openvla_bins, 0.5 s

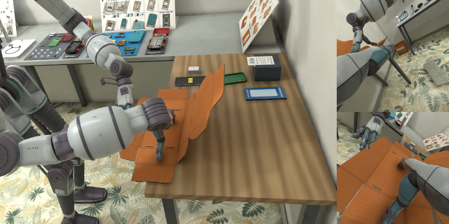R -14 112 1118, 12 79 60, 17 -61 77, 119, tips 21 -44 130, 30 160 130, 5 163 130. L -177 48 1339, 18 92 35, -18 -32 93, 35, tips 72 -128 92, 37 -178 119, 7 -188 127. Base. Camera 1531, -11 -78 -62

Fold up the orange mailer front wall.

128 128 128 128 128 128 255 128 128 128 128 128 128 128 126 128 154 90 100 141 143 141 77 128 128 128 128 128 128 128 127 127 128 128 128
